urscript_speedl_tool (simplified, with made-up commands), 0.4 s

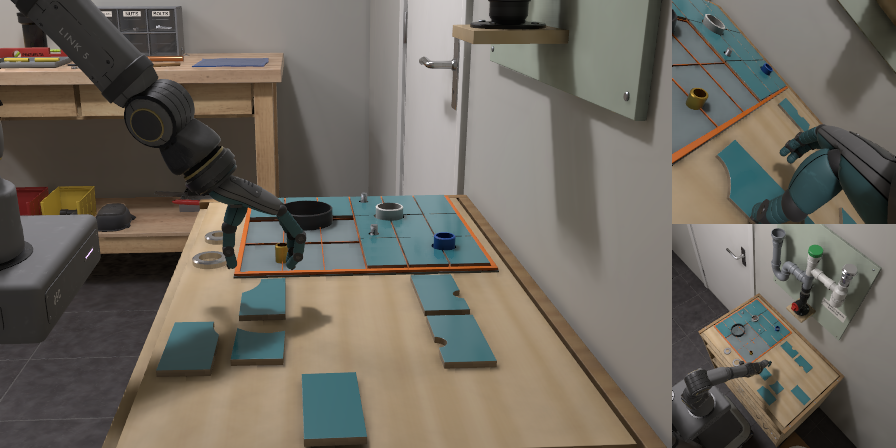R -94 331 866, 1 100 0, 100 -1 7, 60, tips 13 3 104, 18 75 105, 3 76 105. Base. Camera 406, 0 31 95, 100 0 0

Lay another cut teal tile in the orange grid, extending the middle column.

speedl(in_tool([0.001, 0.000, 0.039, 0.00, 0.00, 0.00]), a=5)
rq_move(66)
set_thumb([0.000, 0.000, 0.000])
set_index([0.000, 0.000, 0.000])
set_middle([0.000, 0.000, 0.000])
set_base([0.000, 0.000, 0.000])
